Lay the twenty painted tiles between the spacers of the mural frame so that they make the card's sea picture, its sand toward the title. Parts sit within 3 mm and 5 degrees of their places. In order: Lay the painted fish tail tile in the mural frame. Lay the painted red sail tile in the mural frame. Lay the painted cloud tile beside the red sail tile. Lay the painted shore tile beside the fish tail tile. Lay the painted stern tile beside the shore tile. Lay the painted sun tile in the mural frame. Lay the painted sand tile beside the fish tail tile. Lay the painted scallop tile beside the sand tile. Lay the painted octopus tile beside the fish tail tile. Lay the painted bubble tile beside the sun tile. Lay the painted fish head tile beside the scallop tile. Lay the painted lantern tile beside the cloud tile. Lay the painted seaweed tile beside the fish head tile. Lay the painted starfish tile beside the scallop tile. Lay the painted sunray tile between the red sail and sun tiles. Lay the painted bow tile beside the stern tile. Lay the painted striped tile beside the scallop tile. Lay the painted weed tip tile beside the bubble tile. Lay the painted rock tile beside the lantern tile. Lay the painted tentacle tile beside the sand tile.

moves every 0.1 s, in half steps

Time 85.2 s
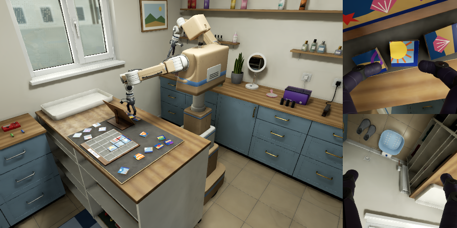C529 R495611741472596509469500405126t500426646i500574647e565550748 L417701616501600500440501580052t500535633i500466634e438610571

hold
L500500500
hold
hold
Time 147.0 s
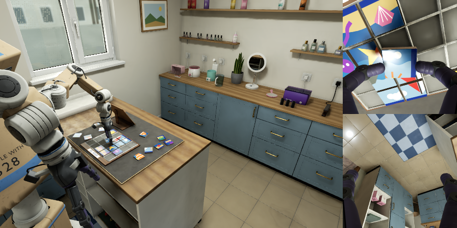C529 R452610335528596506479500598126t500426646i500574647e395551294 L397698523500600499447501585042t500530631i500471631e358591528

L440504598502462500500
L442510596502464500500t500486494i500521490
L454516573502472500500
L471516544502484500500t500485493i500523489
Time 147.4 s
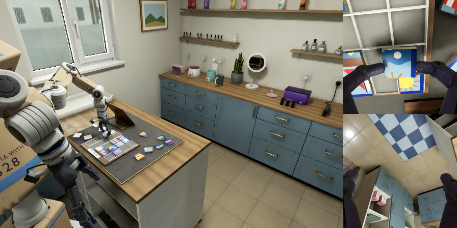C529 R452610335528596506479500598126t500426646i500574647e395551294 L385700542500600500427500568042t500530631i500471631e351590527

L487510519502492500500
L496504504t500484493i500524488
hold
Lt500483492i500526487
hold
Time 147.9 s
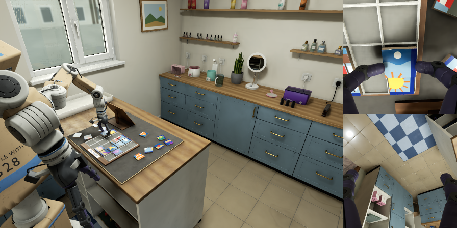C529 R452610335528596506479500598126t500426646i500574647e395551294 L384701545500600500425500566042t500530631i500471631e352591527

L496508500t500482492i500527486
L498514502
L498518500t500481491i500528485
L498516498t500480490i500529484
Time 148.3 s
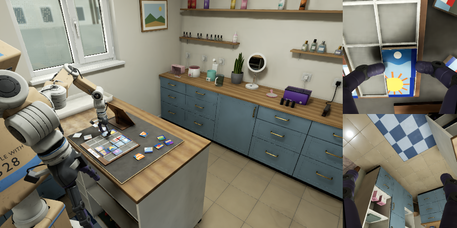C529 R452610335528596506479500598126t500426646i500574647e395551294 L384704545500600500425500566042t500530631i500471631e353592527

L498512498
L498508498t500484493i500524489
Lt500494498i500509497
Lt500501500i500499500
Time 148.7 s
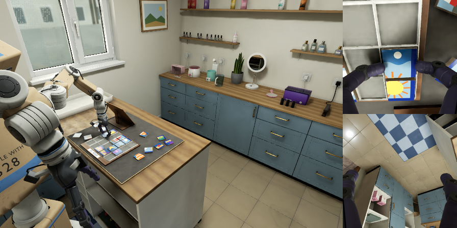C529 R452610335528596506479500598126t500426646i500574647e395551294 L384705545500600500425500566042t500530631i500471631e354593528

Lt500503500i500497500
Lt500505500i500495501
Li500496501
Lt500501500i500498500
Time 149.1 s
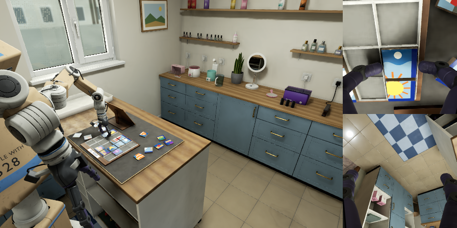C529 R452610335528596506479500598126t500426646i500574647e395551294 L384705545500600500425500566051t500535631i500467632e354593528

L498496498
L500490500t500500501i500499502
L516486501500498498500
L538482502502496498500t500501502i500499502e506502502
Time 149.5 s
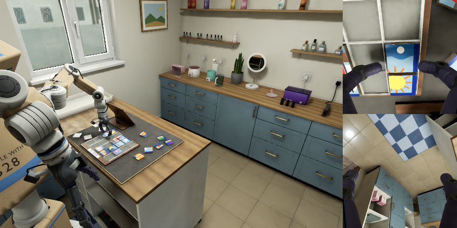C529 R452610335528596506479500598126t500426646i500574647e395551294 L386703546501600500424500565052t500535632i500466633e353592527

L578480505506492496500
L611482507508488494500
L627488508510486493500
L627492508510486493500
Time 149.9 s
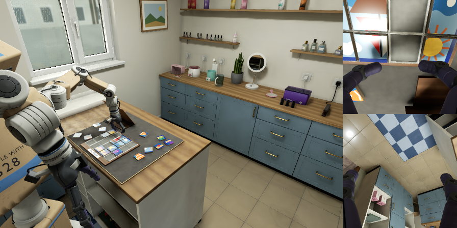C529 R453611335528596506479500598126t500426646i500574647e395551294 L411699548505600507419500558053t500535634i500466634e365595529

L631494508510486493500
L629496510512486493500
L625504510512486493500
L621512506511488491500e608518471
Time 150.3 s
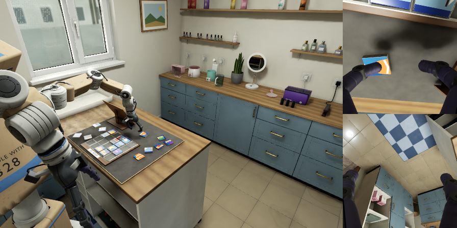C529 R452610335528596506479500598126t500426646i500574647e395551294 L439699550508599514413500549053t500535634i500466634e387599527

L592516504510490493500
L556514504508494496500
L524512502
hold
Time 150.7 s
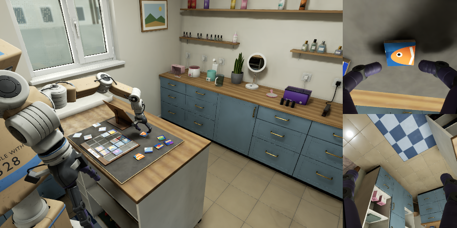C529 R452610335528596506479500598126t500426646i500574647e395551293 L450702551509598518411500546053t500535634i500466634e401603522

hold
hold
hold
hold
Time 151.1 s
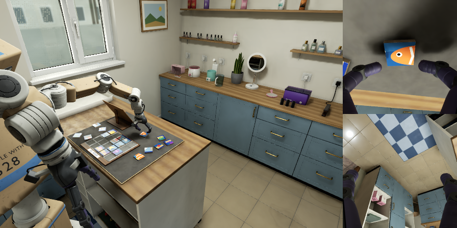C529 R452610335528596506479500598126t500426646i500574647e395551293 L450702551510598518411500546053t500535634i500466634e401603522

hold
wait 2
L498512500
L498524500
L498528500
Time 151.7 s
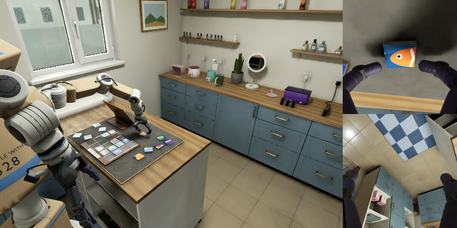C529 R452610335528596506479500598126t500426646i500574647e395551293 L450704552510598518411500546053t500535634i500466634e402604521

L498522500
L496516498
L496512498t500494497i500505497
hold
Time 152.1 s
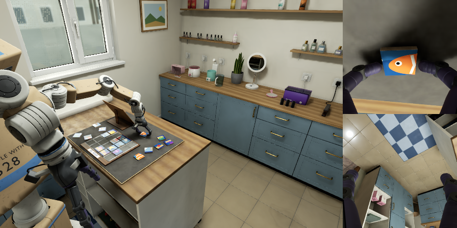C529 R452610335528596506479500598126t500426646i500574647e395551293 L450708552510598518411500546051t500534633i500467633e404606520

hold
Lt500503501i500499500
Lt500500501i500504499
L498498498
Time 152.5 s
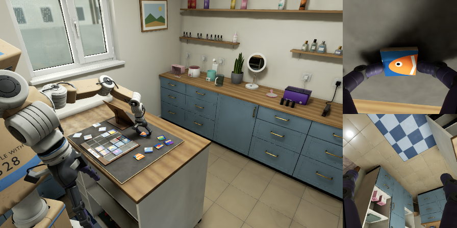C529 R452610335528596506479500598126t500426646i500574647e395551293 L450708552510598518411500546046t500532632i500469631e404606520

L498494498t500496497i500506498
L498486498
L496478498500502500500t500497497i500504498
L488472495500514500500t500494498i500508498
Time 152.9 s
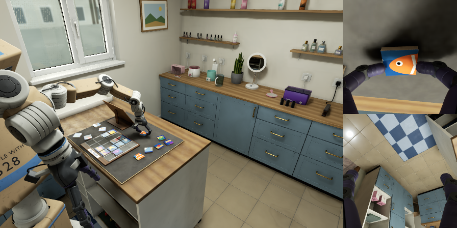C529 R452610335528596506479500598126t500426646i500574647e395551293 L450705552510598518411500546043t500531630i500471631e402604521

L477472491500530500500i500509497
L459474485500556500500t500493499i500510497
L442478478500580500500t500493498i500511496
L436482474500590500500
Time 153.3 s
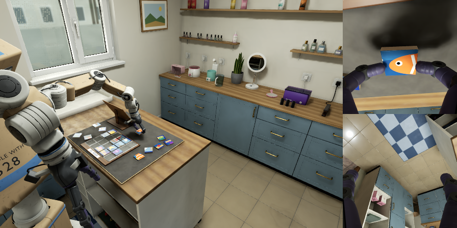C529 R452610335528596506479500598126t500426646i500574647e395551293 L442699549516598514436500577043t500530631i500471631e388599527

L436486474498592500500t500492497i500513495
L438494476498592500500e434490508
L436500476500592500500t500491496i500515494e440494506
L436500474500594500500
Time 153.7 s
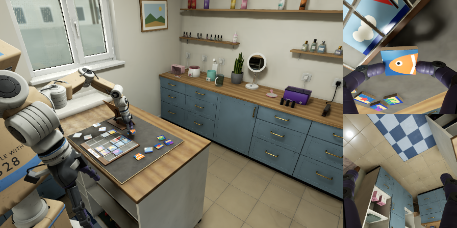C529 R452610335528596506479500598126t500426646i500574647e395551293 L429698543521598500500500600043t500530631i500471631e372596529

L434500474500594500500t500489496i500516493
L436502476500594500500
L436502476498596500500i500518492
L436500476498594500500t500488495i500519492
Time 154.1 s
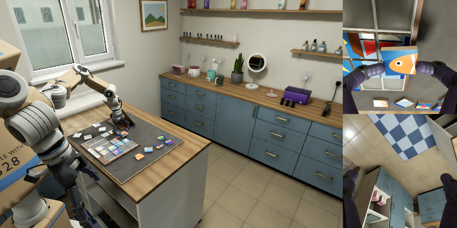C529 R452610335528596506479500598126t500426646i500574647e395551293 L415698537516598486565500576042t500530631i500471631e367592529

L436500476500592500500e490484499
L436502474500592500500t500487495i500520491
L436502474500594500500t500486494i500521490
L438500476500592500500
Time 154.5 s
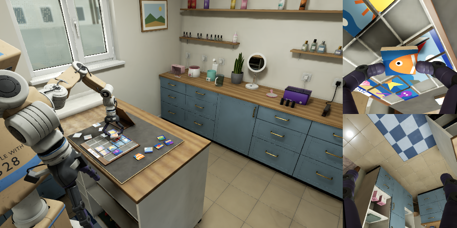C529 R452610335528596506479500598126t500426646i500574647e395551293 L402697532503598479599500516042t500530631i500471631e365588529

L436502476500592500500t500485493i500523489
L436506474500594500500e500484498
L440510476500588500500t500484493i500524488e500488498
L453516483500568500500e504494500
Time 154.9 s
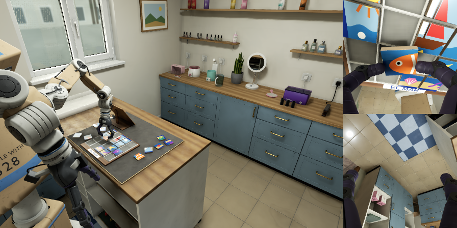C529 R452610335528596506479500598126t500426646i500574647e395551293 L388698527490598482587500450042t500530631i500471631e366585528

L469518488500542500500t500483493i500525487e506498500
L486512493500520500500t500482492i500526486e504498500
Le498500500
Li500528485
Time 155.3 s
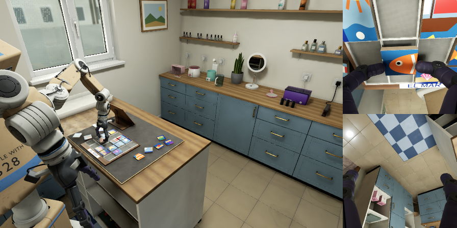C529 R452610335528596506479500598126t500426646i500574647e395551294 L384701525486598484575500434042t500530631i500471631e367585529

Lt500481491
Li500529484
Lt500480490i500529483
L498506500
L498512500
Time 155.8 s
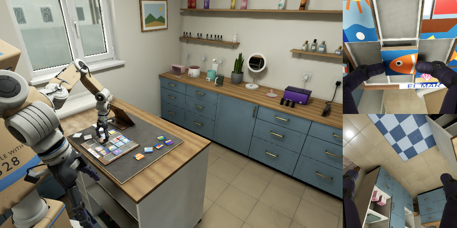C529 R452610335528596506479500598126t500426646i500574647e395551293 L384701525486598484575500434042t500530631i500471631e367585529

L498518498
L500518498
L498514500
L498510498
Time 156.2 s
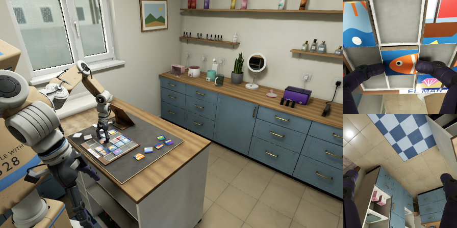C529 R452610335528596506479500598126t500426646i500574647e395551293 L384704526486598484575500434042t500530631i500471631e369587529

L498506498t500489496i500517493
Lt500499500i500501500
L498498498t500502502i500498500
L498494498
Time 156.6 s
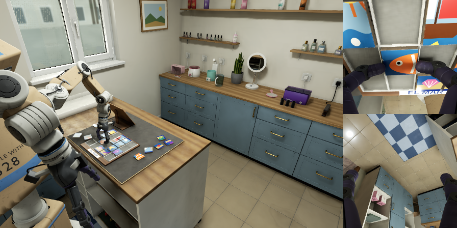C529 R452610335528596506479500598126t500426646i500574647e395551293 L385705525486598484575500434043t500531632i500471631e369588529

L494488506502496498500t500502503i500497500
L489484521506486496500t500502500i500495503
L483480545511470491500
L473482578519450489500t500502499
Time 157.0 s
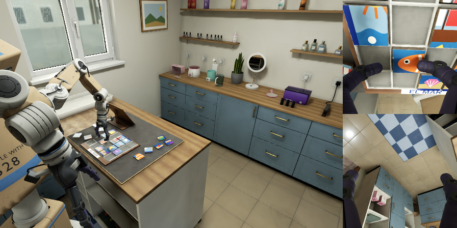C529 R452610335528596506479500598126t500426646i500574647e395551293 L383701531491599488583500444050t500533633i500466633e364584528

L464486596525436488500e441480490
L462488603529430488500e443490490
L464496600530432492500e466502494
L462504605532432498500e484514499
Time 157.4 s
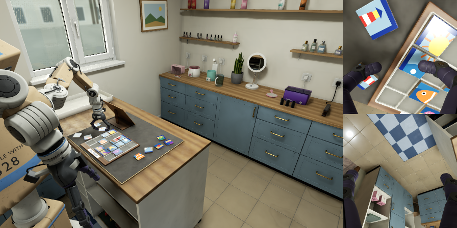C529 R452610335528596506479500598126t500426646i500574647e395551293 L376699553500600506599500490052t500535633i500466634e354583527

L469512586528442500500e496520502
L480516559520460501500
L488514533512478501500
hold
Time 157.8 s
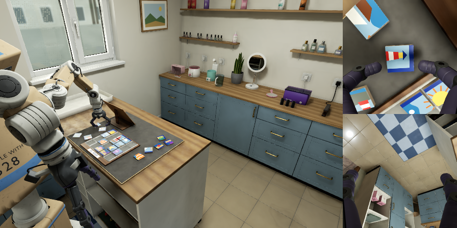C529 R452610335528596506479500598126t500426646i500574647e395551293 L371701568496598519598500522052t500535633i500466634e355587527

L498504500
L498502498
hold
L498508498
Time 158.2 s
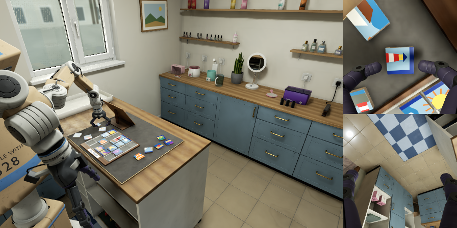C529 R452610335528596506479500598126t500426646i500574647e395551293 L371701568496598520597500522052t500535633i500466634e355588528

L498522498
L498530498500498500500
L498528496
L496522498
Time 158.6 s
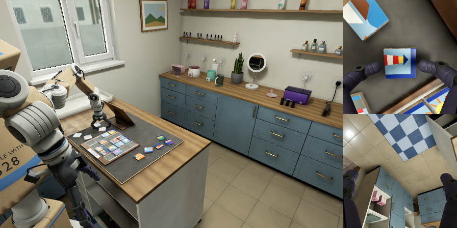C529 R452610335528596506479500598126t500426646i500574647e395551293 L371706568495598520597500523052t500535633i500466634e358591528

L498516498
L498508498t500494497i500505497
hold
hold
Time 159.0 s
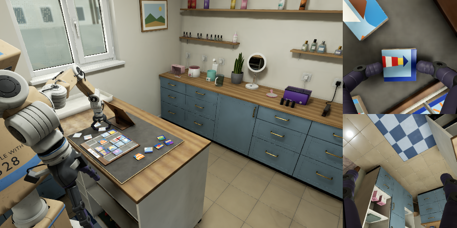C529 R452610335528596506479500598126t500426646i500574647e395551293 L371708567495598520597500523046t500531631i500468632e359592529

Lt500500501i500504499
Lt500500501
L498498500t500499500i500504499
L498492498t500497498i500505498
L498484498t500497497
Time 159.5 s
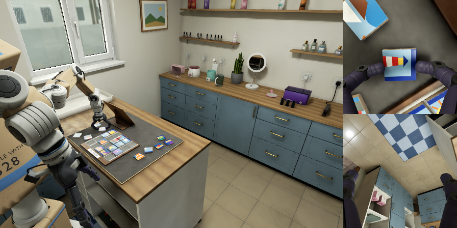C529 R452610335528596506479500598126t500426646i500574647e395551294 L371707567495598520597500523043t500530631i500471631e358592528

L504478494500498500500t500495497i500508497
L519474483500494500500t500494498i500509497
L544474463500486500500i500510497e498484498
L574478439500478500500t500493498i500511496e512494501
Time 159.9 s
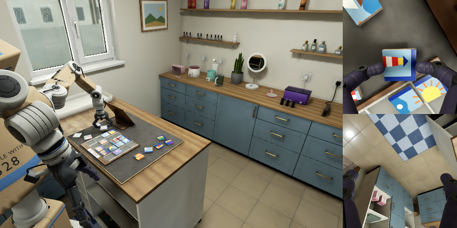C529 R452610335528596506479500598126t500426646i500574647e395551293 L378701562494598520595500530043t500530630i500471631e357588528

L596482426500474500500e536506506
L603486419500472500500t500492497i500512495e551516507
L601490420500470500500
L601496420500470500500t500491497i500514495
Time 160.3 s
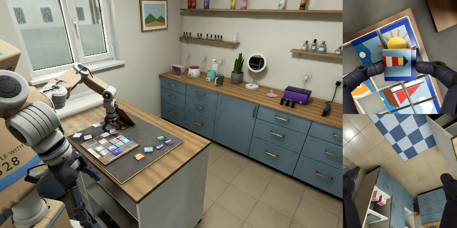C529 R452611335528596506479500598126t500426646i500574647e395551294 L400698545490598518587500550043t500530630i500471631e367591529

L599500422500470500500t500490497i500515494
L599502422498470500500
L599504420498472500500t500489496i500517493
L599510420500472500500
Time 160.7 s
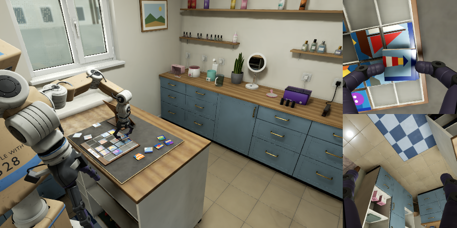C529 R452610335528596506479500598126t500426646i500574647e395551293 L422698528486598515574500567042t500530631i500471631e387598527

L586514430500474500500t500488495i500518492
L555516454500482500500
L528514474500492500500t500487494i500520491
hold
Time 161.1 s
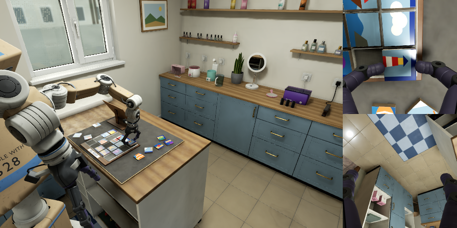C529 R452610335528596506479500598126t500426646i500574647e395551293 L434701519484598513566501575042t500530631i500471631e402604521

L498502498t500486494i500522490
hold
Lt500485493i500523489
L500504498t500484493i500524489
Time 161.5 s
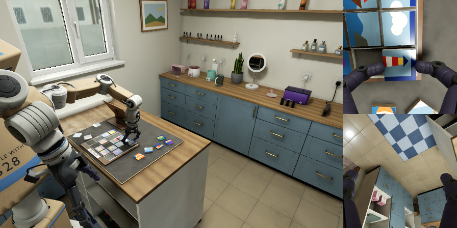C529 R452610335528596506479500598126t500426646i500574647e395551293 L434701519484598513566500575042t500530631i500471631e402604521

L500510500500498500500t500487494i500520491
L500514500t500490496i500516494
L500516498
L498514498
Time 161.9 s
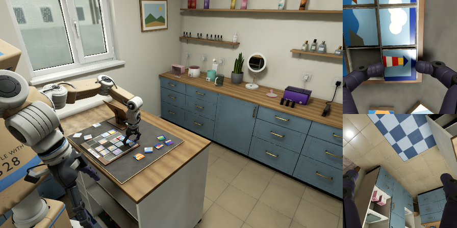C529 R452610335528596506479500598126t500426646i500574647e395551293 L434704519484598513566501575042t500530631i500471631e403606520

hold
L498504498t500495498i500508497
Lt500501500i500501500
Lt500502500i500498500
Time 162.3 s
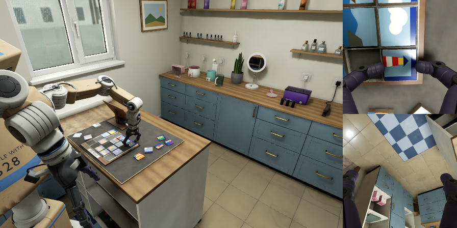C529 R452610335528596506479500598126t500426646i500574647e395551293 L434705519484598513566501575043t500530631i500471631e404606520

Lt500504500i500496501
hold
Lt500502500i500498500
L498498498
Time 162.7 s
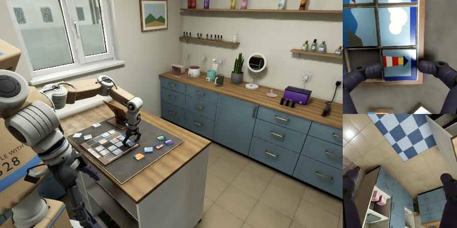C529 R452610335528596506479500598126t500426646i500574647e395551293 L434705519484598513566501575050t500534631i500468632e404606520

L498494498t500499500
L504488502502506500500t500501502i500498502
L514482507502518500500
L531480514504542502500e519488491
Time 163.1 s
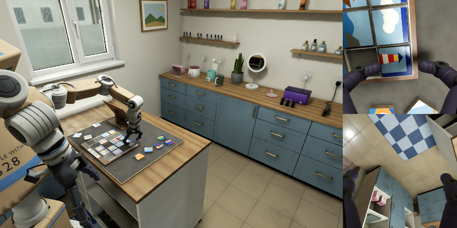C529 R452610335528596506479500598126t500426646i500574647e395551293 L437702521485598516573500568052t500535633i500466633e404605520

L554482525506568504500
L570484530508584503500
L574488533510590503500
L574492535512592501500
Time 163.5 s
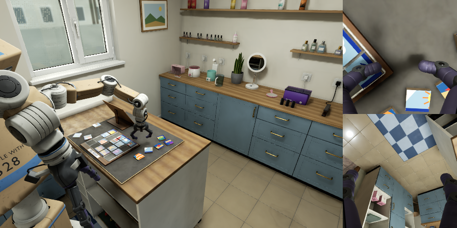C529 R453611335528596506479500598126t500426646i500574647e395551293 L452699528496596527599500513053t500535633i500466633e410604516

L572494534512592499500
L572496534512592497500
L574498533510592495500
L574502535510592493500
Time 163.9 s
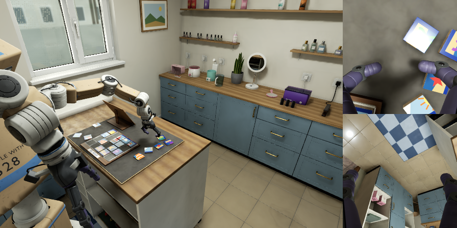C529 R452610335528596506479500598126t500426646i500574647e395551293 L469698536518594530585501447053t500535633i500466633e411604516

L574510535507592492500
L562514528505578492500
L541516519503554492500
L521514511502530494500
